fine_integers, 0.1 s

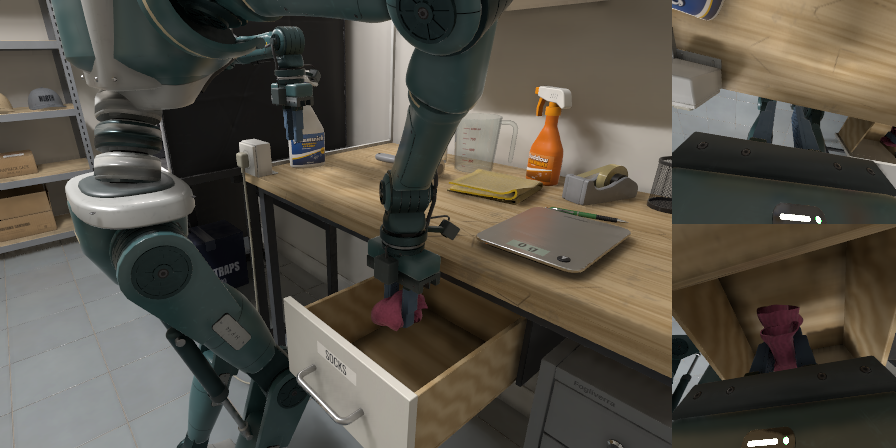R 228 -378 716, 0 1 -100, 0 -100 -1, 24. L 342 96 927, 1 0 -100, 1 -100 0, 24. Base. Camera -185 -761 1105, 56 74 -38, 79 -61 -3
22775,-37770,71582,-31315,-29,-13,2394,34224,9559,92652,31390,219,135,2399,0,0,0

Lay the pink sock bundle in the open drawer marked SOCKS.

22757,-37791,66951,-31326,-18,-50,2327,34200,9573,92568,31396,220,119,2399,3,-13,-4
